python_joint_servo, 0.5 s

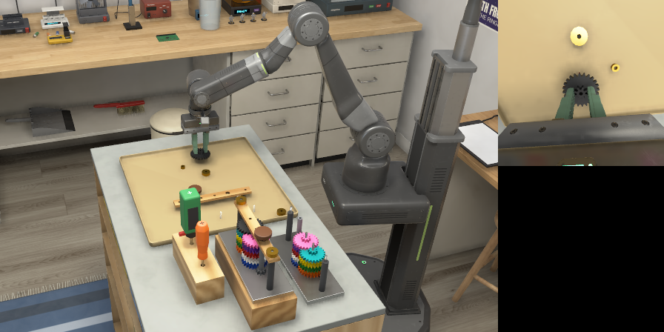R joints -1 41 77 0 63 -101, 577 -57 49, 0 1 -100, 98 20 0, 21. Torso joints 393. Base. Camera 657 1629 1084, -12 -83 -55, -99 12 3
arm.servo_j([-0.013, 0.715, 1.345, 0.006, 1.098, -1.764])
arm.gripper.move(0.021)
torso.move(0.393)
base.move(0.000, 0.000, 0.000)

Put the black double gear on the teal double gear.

arm.servo_j([-0.208, 0.574, 1.438, 0.009, 1.148, -1.536])
arm.gripper.move(0.000)
